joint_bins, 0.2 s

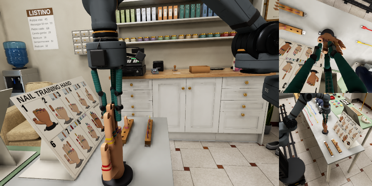R joints -8 -15 39 81 -21 72 -65, 608 187 960, 0 -2 -100, -93 36 -1, 26. Torso joints 760. Base. Camera 409 575 1127, 28 -93 -24, -96 -28 -4

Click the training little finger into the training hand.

127 129 124 123 125 138 124 51 128 128 128 128
